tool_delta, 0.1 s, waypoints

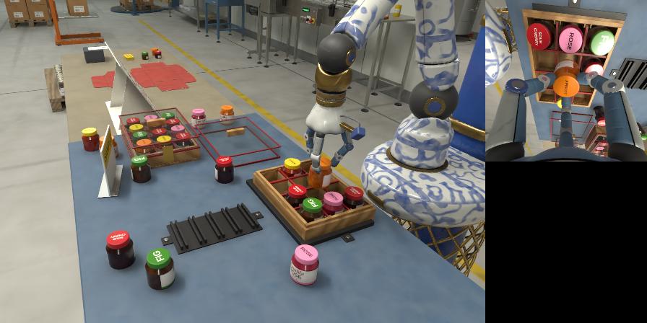R 192 410 726, 3 100 6, -100 3 0, 37, tips 0 -27 146, 23 13 146, -22 13 146. Base. Camera 545, 1 49 87, 100 -2 0

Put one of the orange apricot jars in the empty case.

R502500516501501501485t500516494i481488491m518489491 B500500500
